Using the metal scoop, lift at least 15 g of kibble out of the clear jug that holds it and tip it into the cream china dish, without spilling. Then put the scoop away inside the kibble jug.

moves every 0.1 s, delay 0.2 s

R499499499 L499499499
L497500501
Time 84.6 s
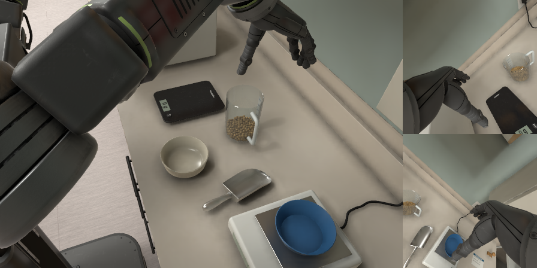C547 R526571354500600500594500534080t513490603i518589604m503590605r489590602l476588586e465540282 L486598457500600500406500466081t513510603i518411604m503410605r489410602l476412586e392546470

L492502508
L482506520498500501500e483508508
R498500500 L469513532496501502500e470515514
L456523539493503503500e458525519
L447535539489506503500e449539523
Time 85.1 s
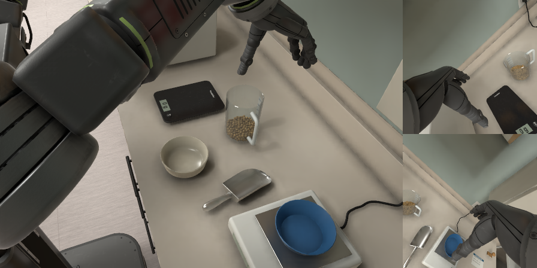C547 R527571354500600500594500534080t513490603i518589604m503590605r489590602l476588586e465540282 L485599459499600499406499466081t513510603i518411604m503410605r489410602l476412586e389547471

L443549528484511502500e446555525
L447561509480517500500e449569524
L457570481476525496500e459584522
L471571450473532491500e474596518
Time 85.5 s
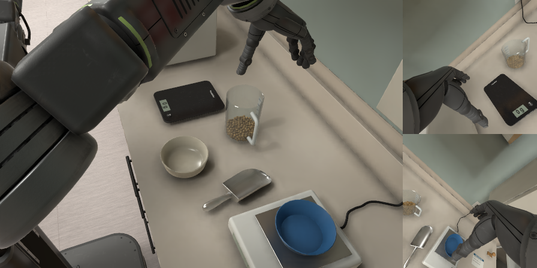C547 R526572354500600500594500534080t513490603i518589604m503590605r489590602l476588586e465540282 L469609471497599489404494471081t513510603i518411604m503410605r489410602l476412586e373558478

L485564419472539486500
L497550393472545481500e514600507
L502532377474548477500e532596501
L502514372476548474500e547587495
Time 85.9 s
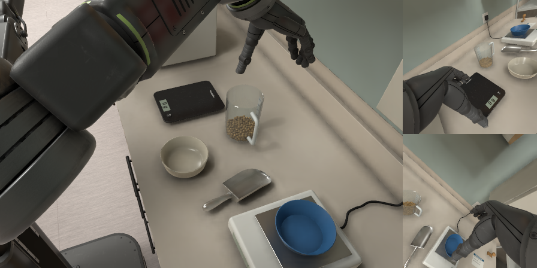C547 R526571355500600500594500534080t513490603i518589604m503590605r489590602l476588586e465540282 L458631460497593462400498504081t513510603i518411604m503410605r489410602l476412586e362587485

L497499376479546473500e555570491
R499499498 L491490389482541475500e555553489
L487486409486534479500e551538488
L486487432490526484500e541525489
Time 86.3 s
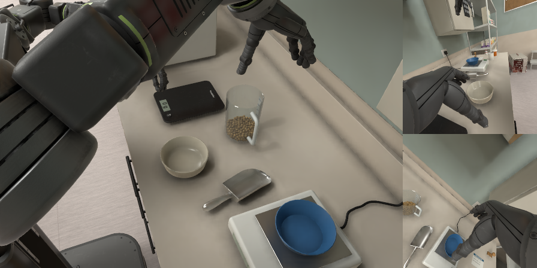C547 R526572355500600500594500534080t513490603i518589604m503590605r489590602l476588586e465540282 L459639421494580441418530550081t513510603i518411604m503410605r489410602l476412586e374615484

L489490457494517489500e528515492
L493494478e515507496
hold
L498499497499501499500
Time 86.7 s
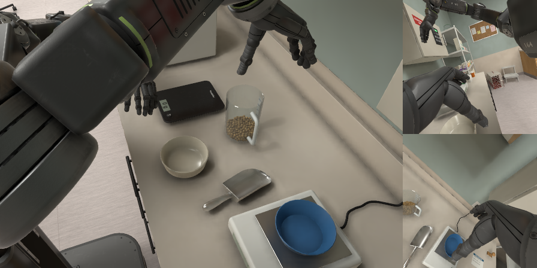C547 R527571354500600500594500534080t513490603i518589604m503590605r489590602l476588586e465540282 L455635395489574434447551567081t513510603i518411604m503410605r489410602l476412586e388625481

hold
hold
L500500499m500501500r500501500
L504502496502499500500t500494501i500506501m500506500r500506500l500504502
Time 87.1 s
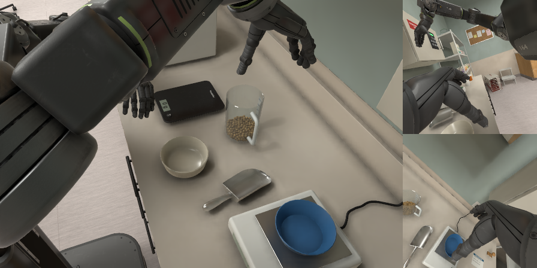C547 R526571354500600500594500534080t513490603i518589604m503590605r489590602l476588586e465540282 L454634393488574433450554568081t513510603i518411604m503410605r489410602l476412586e390626481

L510505491505499500500t500489501i500511501m500512500r500512500l500509504
L521510482509499499500t500489501i500512501m500512500r500512500
L531515473513498498500t500496501i500501500m500501500r500506500l500504502
L539519466517497498500t500485500i500507500m500502500r500505500l501504502
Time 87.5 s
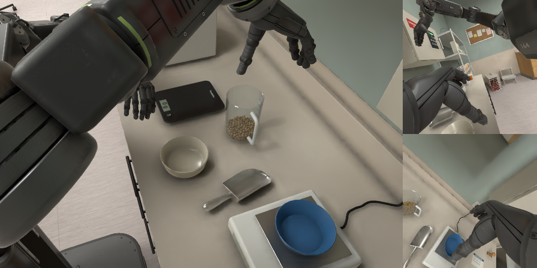C547 R526571354500600500594500534080t513490603i518589604m503590605r489590602l476588586e465540282 L456635392488575434449552569076t513505604i518417605m503416605r490416602l476416588e391626480

L543521463519497497500t500496500i500504500m500504500
L545522461520497497500t500491500m500505500
L546522461520497497500t500504499i500499500m500501500
L546522461520496497500t500503500i500500499m500501500l500501500
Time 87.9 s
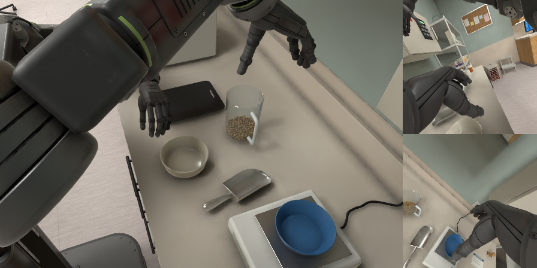C547 R527572354500600500594500534080t513490603i518589604m503590605r489590602l476588586e465540282 L467641383490584447449541575056t513492605i518425606m503422605r490424602l477422591e408628475

L546523461520496497500m500501500
L544525462519496496500t500501500
L541527465518497496500
L535532469516497497500i500500501l500501501
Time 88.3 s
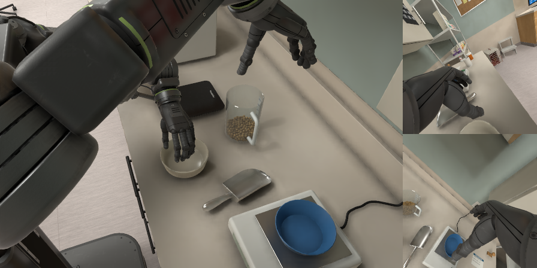C547 R527571354500600500594500534080t513490603i518589604m503590605r489590602l476588586e465540282 L482649372493594466447525581058t513495605i518426605m503425605r490425602l477424591e428628463

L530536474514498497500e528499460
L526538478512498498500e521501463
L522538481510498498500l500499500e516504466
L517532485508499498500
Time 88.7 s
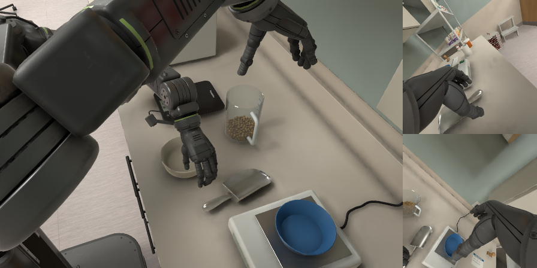C547 R527572354500600500594500534080t513490603i518589604m503590605r489590602l476588586e465540282 L495659361497599484445512583057t513495605i518426605m503425605r490425602l477425592e441627448

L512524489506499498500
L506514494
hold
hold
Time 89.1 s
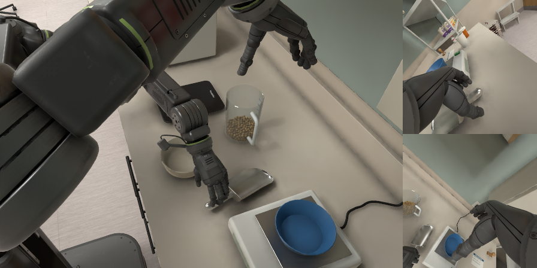C547 R527572354500600500594500534080t513490603i518589604m503590605r489590602l476588586e465540282 L502670356498600494445504583057t513495605i518426606m503425605r490425602l477424591e446628438

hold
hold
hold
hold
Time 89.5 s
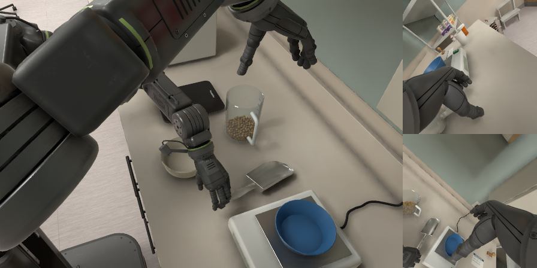C547 R527571354500600500594500534080t513490603i518589604m503590605r489590602l476588586e465540282 L503672356499600495444503583057t513495605i518426606m503425605r490425602l477424591e446628437

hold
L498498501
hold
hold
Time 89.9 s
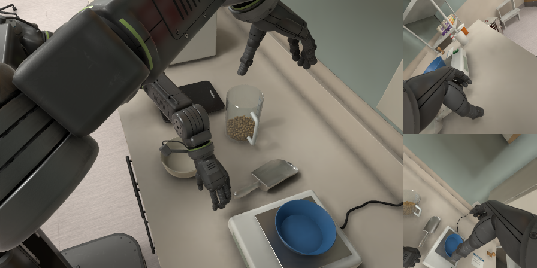C547 R527572354500600500594500534080t513490603i518589604m503590605r489590602l476588586e465540282 L503672355499600495444503583057t513495605i518426606m503425605r490425602l477424591e446628437

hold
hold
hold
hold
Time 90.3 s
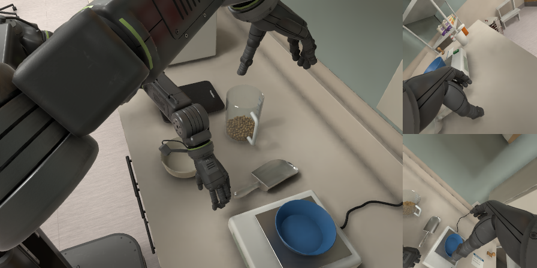C547 R527572354500600500594500534080t513490603i518589604m503590605r489590602l476588586e465540282 L503671356499600495444503583057t513495605i518426606m503425605r490425602l477424591e446628437

L504499503
L511499506
L523499511
L534500515
L542500518500499500500
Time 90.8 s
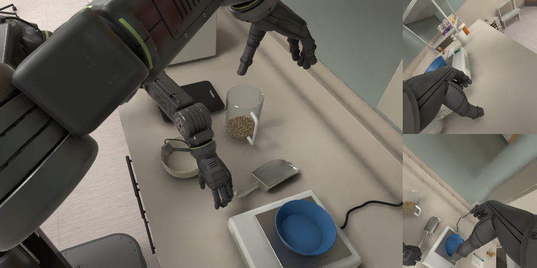C547 R527571354500600500594500534080t513490603i518589604m503590605r489590602l476588586e465540282 L505671357499600495444503583057t513495605i518426606m503425605r490425602l477424591e447628437

L543499518
L536499515
L526499512
L515499507
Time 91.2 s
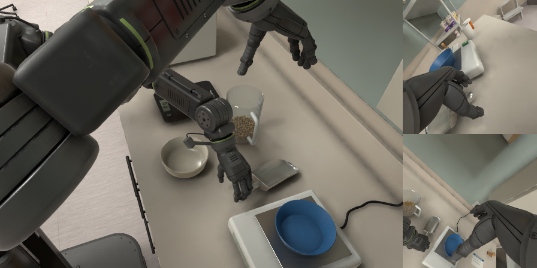C547 R527572354500600500594500534080t513490603i518589604m503590605r489590602l476588586e465540282 L518672362498600495444503583057t513495605i518426606m503425605r490425602l477424591e449626432

hold
hold
L499499501
hold
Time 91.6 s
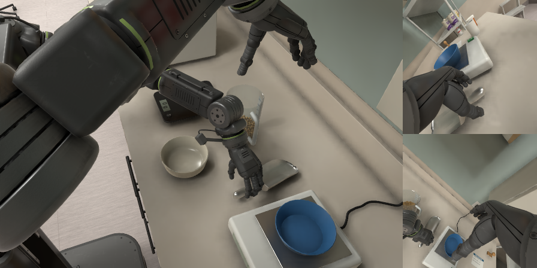C547 R527572354500600500594500534080t513490603i518589604m503590605r489590602l476588586e465540282 L524672364499600495444503583057t513495605i518426606m503425605r490425602l477424591e451624428

hold
L498500501
L498502500
L498505500
L498506499
L498506499
L498506499
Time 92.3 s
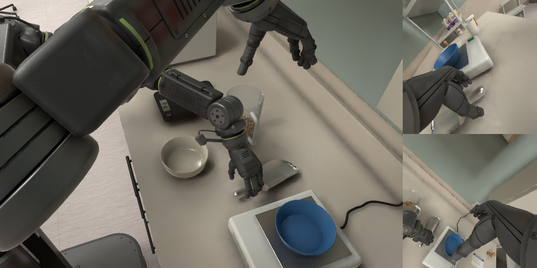C547 R527572354500600500594500534080t513490603i518589604m503590605r489590602l476588586e465540282 L524672364499600495444503582057t513495605i518426606m503425605r490425602l477424591e451624428

L498506499
L498506499
L499506500
L499506500
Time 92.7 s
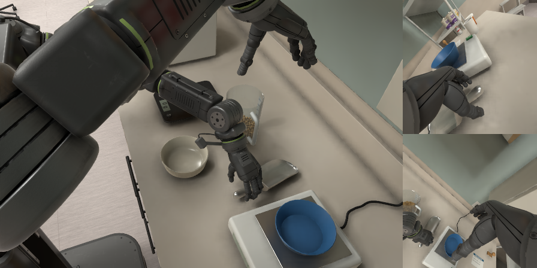C547 R527572354500600500594500534080t513490603i518589604m503590605r489590602l476588586e465540282 L524675364499600495444503582057t513495605i518426606m503425605r490425602l477424591e451626427

L499507501
L498507500
L498507500e500500498
L498506500e501498498
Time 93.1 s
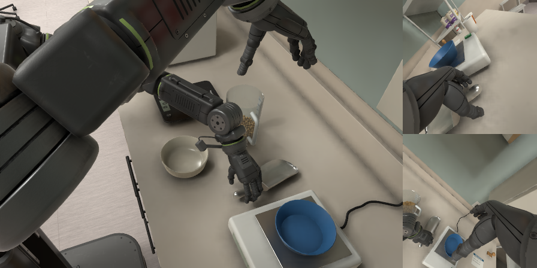C547 R527572354500600500594500534080t513490603i518589604m503590605r489590602l476588586e465540282 L524677363499600495444503582057t513495605i518426606m503425605r490425602l477424591e451626426

L498506501e502497499
L498506501e502497498
L498506501e502497498
L499506501e502497497
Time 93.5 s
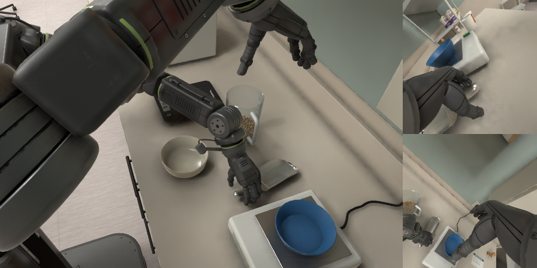C547 R527571354500600500594500534080t513490603i518589604m503590605r489590602l476588586e465540282 L524679363499600495444503582057t513495605i518426606m503425605r490425602l477424591e451626426

L499506500e501497497
L499506500e501497497
L498506501
L498499501e499502499
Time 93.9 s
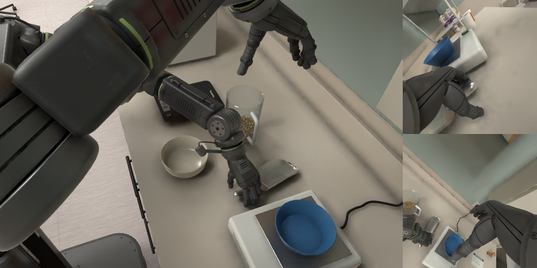C547 R527572354500600500594500534080t513490603i518589604m503590605r489590602l476588586e465540282 L524682363499600495444503582057t513495605i518426606m503425605r490425602l477424591e451625425

hold
hold
hold
hold
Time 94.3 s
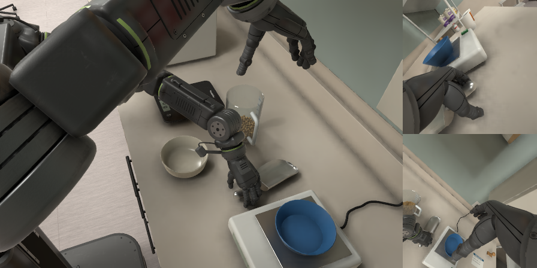C547 R526572354500600500594500534080t513490603i518589604m503590605r489590602l476588586e465540282 L524682363499600496444503583057t512496605i518426606m503425605r490425602l477424591e452625425

hold
L498497501
L498495501
hold
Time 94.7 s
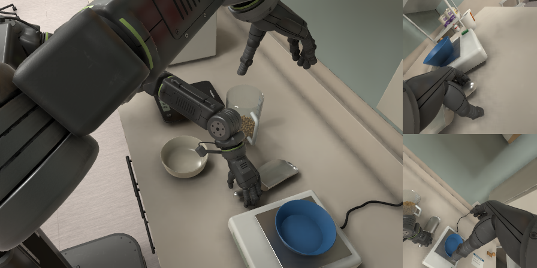C547 R527572354500600500594500534080t513490603i518589604m503590605r489590602l476588586e465540282 L524682363499600495444503582057t513495605i518426606m503425605r490425602l477424591e451625425

hold
hold
hold
Lt501495500i500506500m500506500r500506500l498498499
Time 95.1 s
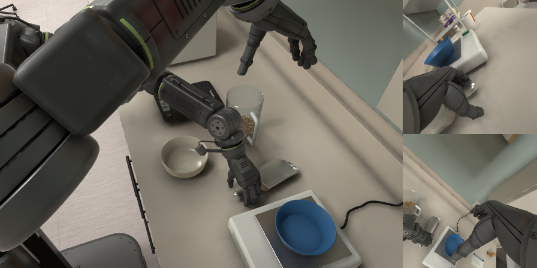C547 R527572354500600500594500534080t513490603i518589604m503590605r489590602l476588586e465540282 L524681363499600495443503582057t513495605i518426606m503425605r490425602l477424591e451625426

Lt502482500i501512500m500510501r499511500l497499500
Lt502480500i502511500m499510500r498512500
Li501514498m500513497r499514498
Li501514497m500513496r500513497
Li500514497m501513496r501513496
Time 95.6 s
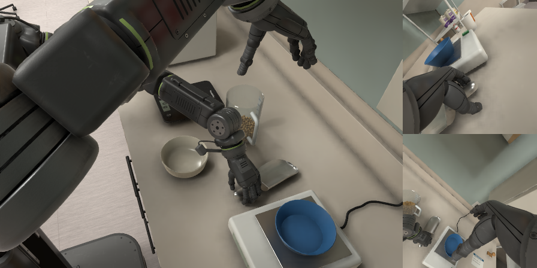C547 R527572354500600500594500534080t513490603i518589604m503590605r489590602l476588586e465540282 L524681363499600495444503582035t514482605i519436606m503434606r489434602l475424591e451625426

Li499513496m501512495r501512495
Li498512495m501512494r502512495
Li498512494m500511493r502511494
Li499511493m500511492r502511493
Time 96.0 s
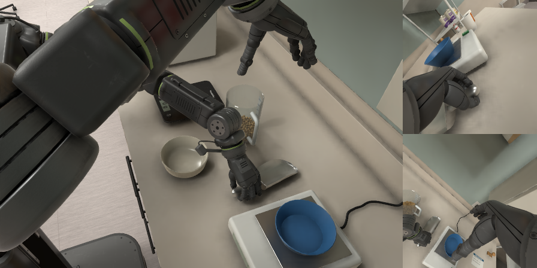C547 R527572354500600500594500534080t513490603i518589604m503590605r489590602l476588586e465540282 L524681363499600495444503582012t515475605i519452602m504449601r489449598l474423591e451625426

Lt499497499i499511493m500510492r501510493
Lt499496498i499510492m500509491r501510492
Lt499496498i499507493m500508491r502509492
Lm501508490r502508491
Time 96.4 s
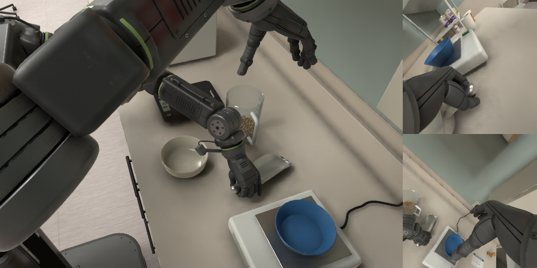C547 R527572354500600500594500534080t513490603i518589604m503590605r489590602l476588586e465540282 L524681363499600495444503583000t515476605i517466594m504462592r491461591l474423591e451625426

Lt498512500m501507490r502508491
Lt497523501i499504494m500506490r501507491l498512503
Lt497520502m500505490r499506490l498513503
Lt498514501i500502495m500503491r498506490l499513503
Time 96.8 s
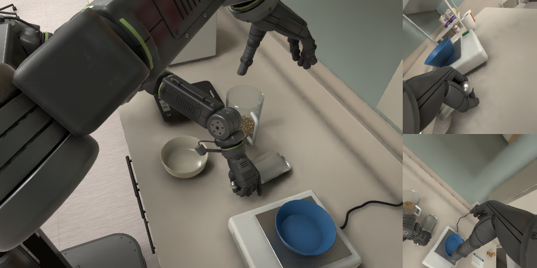C547 R527572354500600500594500534080t513490603i518589604m503590605r489590602l476588586e465540282 L524681363499600495444503582000t513477604i516471590m505472581r493472582l474423591e451625426

Lt499509500i500501496m500504490r498505490l502512501
Lt499510499i500501496m500502492r499504490l504512500
Li500501496m500499495r501503490l504512500
Lt500503499i500501496m500497498r503502490l505511498
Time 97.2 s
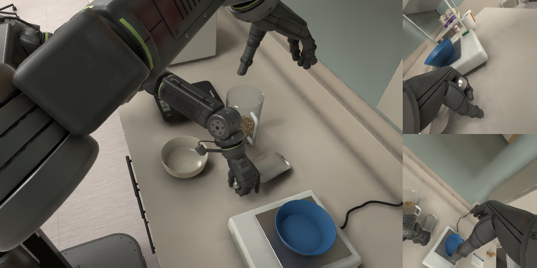C547 R527572354500600500594500534080t513490603i518589604m503590605r489590602l476588586e465540282 L524681363499600495444503582010t510498605i516474583m505477569r492479570l472438595e451625426

Li500501496m500497499r504500492l505511498
Li500500496m500497498r504498496l505511497
Li500500496m500498497r502495501l504511496
Li500500496m500498497r500495503l504511495
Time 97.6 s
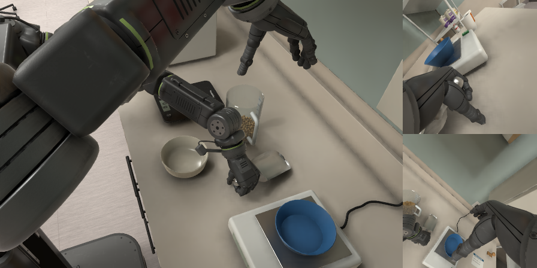C547 R527572354500600500594500534080t513490603i518589604m503590605r489590602l476588586e465540282 L524681363499600495444503582017t510505604i516475578m505475564r494482559l478453593e451625426

Li500500496m500498496
Li500499496l502506496
Lm500498497r499497498l498495501
Li500499496m499498496r498498496l500499499
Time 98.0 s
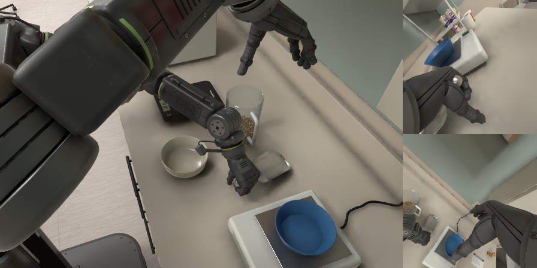C547 R527572354500600500594500534080t513490603i518589604m503590605r489590602l476588586e465540282 L524681363499600495444503582018t510504604i516475573m505473561r495477560l483466589e451625426

Li500499496r497499496l501501499
Lm499498496r496499495l502503498
Li500499496m500497497r496499494
hold
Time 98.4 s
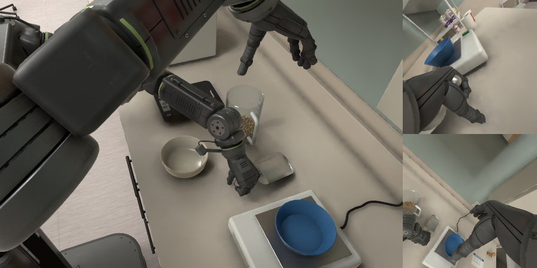C547 R527572354500600500594500534080t513490603i518589604m503590605r489590602l476588586e465540282 L524681363499600495444503582019t510504604i516474568m504471558r493475557l483465587e451625426

Li501499496m501497498
Li501498497m502496499
hold
hold
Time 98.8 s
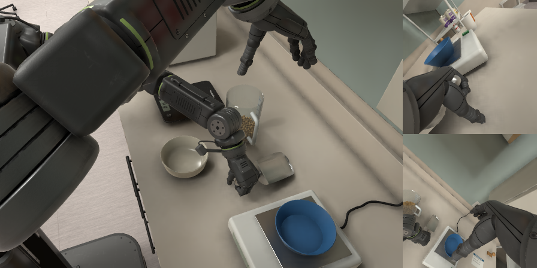C547 R527572354500600500594500534080t513490603i518589604m503590605r489590602l476588586e465540282 L524681363499600495444503582020t510504604i516473564m504471557r489474552l483466587e451625426

R498497501 L499496500
R498491501e502492502 L499490500e500492499
R498482501e502484502 L498481500e500483499
R498473501e501476502 L498472501e500475500
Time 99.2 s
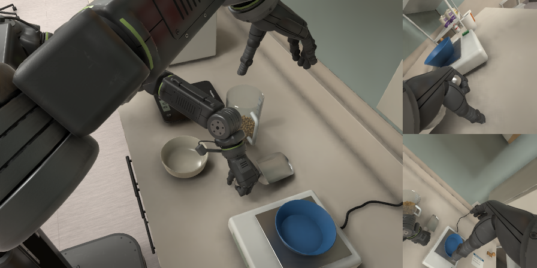C547 R527571354500600500594500534080t513490603i518589604m503590605r489590602l476588586e465540282 L524681363499600495444503582022t510504604i517471562m506469558r489474552l483466587e451625426

R497468501e501473502 L498467501e501471501
R497468501e501473503 L498467501e501471500
R498470501e501473502 L498469501e501472499
R499472500e502473502 L499472501e500473499
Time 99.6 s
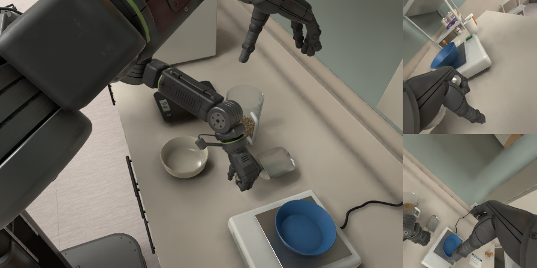C547 R527564354500600500594500534080t513490603i518589604m503590605r489590602l476588586e465534282 L524673363499600495444503582022t510504604i517471562m506469558r489474552l483466587e452618426

R499473500e502474501 L499473501e500474498
R498478500e502475500 L499478501e500476497
R498485501e502481500 L498485501e499482496
hold
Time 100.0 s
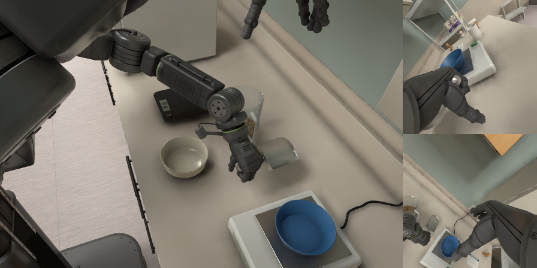C547 R527555354500600500594500534080t513490603i518589604m503590605r489590602l476588586e465525283 L524664363499600495444503582022t510504604i517471562m506469558r489474552l483466587e452609427

R498497501
hold
hold
hold
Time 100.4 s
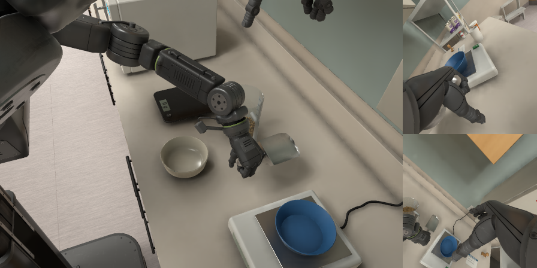C547 R527552354500600500594500534080t513490603i518589604m503590605r489590602l476588586e465520282 L524661363499600495444503582022t510504604i517471562m506469558r489474552l483466587e451605426

hold
L499492500498499500500
L500483499496497501500
L502469498492494502500
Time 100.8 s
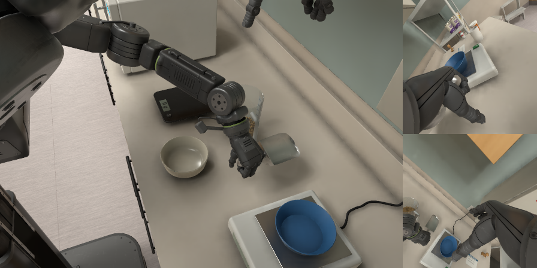C547 R527552354500600500594500534080t513490603i518589604m503590605r489590602l476588586e465520282 L524661363499600495443503582022t510504604i517471562m506469558r489474552l483466587e451605426

L503456498488491504500
L505446499485489505500
L506440500483488506500
L507438501483487507500e502483513
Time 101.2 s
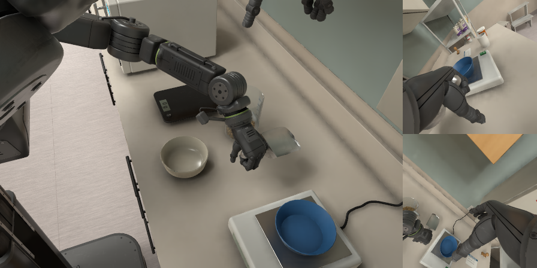C547 R527552354500600500594500534080t513490603i518589604m503590605r489590602l476588586e465520282 L525651362496599485438509578022t510504604i517471562m506469558r489474552l483466587e452603428

L507438504482487507500e503483513
L505442509482487507500e499485518
L501447516482487507500
L494455525482487506500
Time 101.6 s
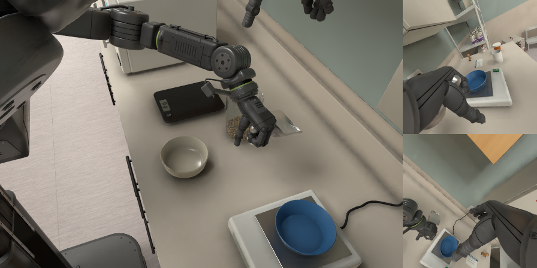C547 R527552354500600500594500534080t513490603i518589604m503590605r489590602l476588586e465520282 L527631362492594466426518565022t510504604i517471562m506469558r489474552l483466587e452598433

L489462534482487506500
L485467541482487507500
L483470545482487507500
L482473547483487507500
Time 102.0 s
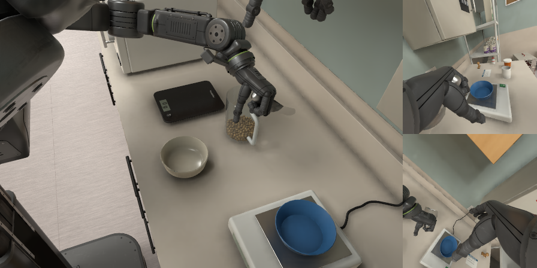C547 R527552354500600500594500534080t513490603i518589604m503590605r489590602l476588586e465520282 L526617369492584447416523549022t510504604i517471562m506469558r489475552l483466587e449597443

L483474548483487507500
L483476549483487507500
L484477547484488506500e469503532
L486482540487491505500
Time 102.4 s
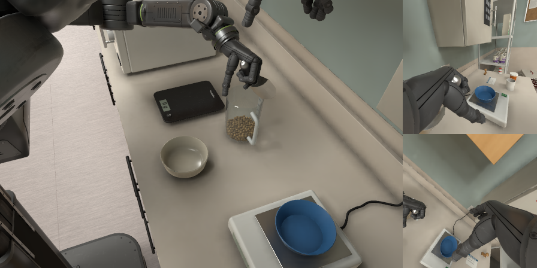C547 R527551354500600500594500534080t513490603i518589604m503590605r489590602l476588586e465520282 L521608384496571430408524531022t510505604i517471562m506469558r489475552l483466587e439599456

L490487530490494504500
L494493517494496502500
hold
L498498502
